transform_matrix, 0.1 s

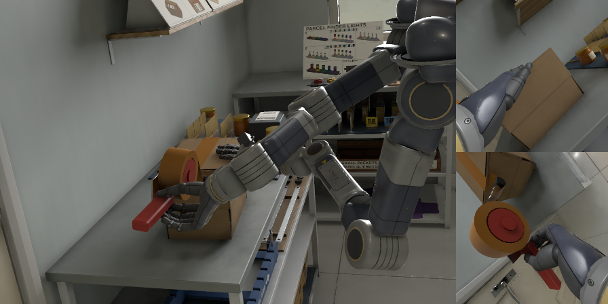R 589 200 220, 100 -1 3, 2 -39 -92, 16, tips 18 34 124, 21 68 126, 4 62 126, -13 57 121, -28 58 109. L 497 -138 122, 61 -21 -77, -71 28 -64, 30, tips 55 -104 75, 27 -144 96, 4 -153 102, -18 -145 97, -40 -123 85. Base. Camera 168 1149 668, 26 -91 -33, -96 -24 -11
right matrix: -0.022 0.018 1.000 0.589 -0.922 -0.388 -0.014 0.200 0.387 -0.922 0.025 0.220; gripper: 0.016; thumb: 0.018 0.034 0.124; index: 0.021 0.068 0.126; middle: 0.004 0.062 0.126; ring: -0.013 0.057 0.121; little: -0.028 0.058 0.109
left matrix: -0.352 -0.713 0.606 0.497 -0.936 0.285 -0.208 -0.138 -0.024 -0.640 -0.768 0.122; gripper: 0.030; thumb: 0.055 -0.104 0.075; index: 0.027 -0.144 0.096; middle: 0.004 -0.153 0.102; ring: -0.018 -0.145 0.097; little: -0.040 -0.123 0.085
base: 0.000 0.000 0.000

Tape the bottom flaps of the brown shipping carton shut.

right matrix: -0.018 0.007 1.000 0.590 -0.958 -0.286 -0.016 0.197 0.286 -0.958 0.012 0.274; gripper: 0.001; thumb: 0.013 0.067 0.108; index: 0.020 0.037 0.113; middle: 0.004 0.054 0.122; ring: -0.012 0.052 0.119
left matrix: -0.345 -0.737 0.581 0.497 -0.939 0.272 -0.212 -0.137 -0.002 -0.619 -0.786 0.112; gripper: 0.029; thumb: 0.055 -0.103 0.075; index: 0.028 -0.143 0.099; ring: -0.017 -0.145 0.097; little: -0.041 -0.113 0.095
